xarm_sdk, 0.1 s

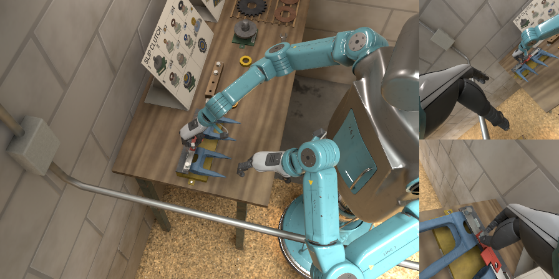R 577 -242 947, 0 0 -100, 100 -1 0, 2, tips 15 35 124, 16 59 125, 6 45 62. L 408 60 1263, 0 0 -100, -90 43 0, 96, tips 15 12 123, 21 -106 124, 4 -107 125. Base. Camera 584 468 2256, -5 -48 -88, -98 18 -5
right.set_servo_cartesian([576.8, -241.9, 947.3, -180.0, -0.1, 89.5])
right.set_gripper_position(18)
right.move_thumb(15.5, 35.1, 124.1)
right.move_index(15.7, 59.2, 124.9)
right.move_middle(6.4, 44.9, 62.5)
left.set_servo_cartesian([407.5, 59.9, 1263.1, -179.9, 0.1, -115.6])
left.set_gripper_position(850)
left.move_thumb(15.2, 12.3, 123.0)
left.move_index(21.1, -105.9, 124.2)
left.move_middle(4.5, -106.7, 124.9)
base.move(0.0, 0.0, 0.0)

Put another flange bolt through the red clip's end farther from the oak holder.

right.set_servo_cartesian([576.8, -241.9, 943.3, -180.0, -0.1, 89.6])
right.set_gripper_position(2)
right.move_thumb(18.0, 54.1, 117.1)
right.move_index(18.7, 42.1, 118.0)
right.move_middle(6.4, 44.4, 63.1)
left.set_servo_cartesian([407.6, 59.9, 1263.0, -179.9, 0.1, -115.6])
left.move_thumb(15.2, 12.0, 123.1)
left.move_index(21.0, -106.4, 124.2)
left.move_middle(4.3, -107.1, 125.2)
base.move(0.2, 0.0, 0.0)
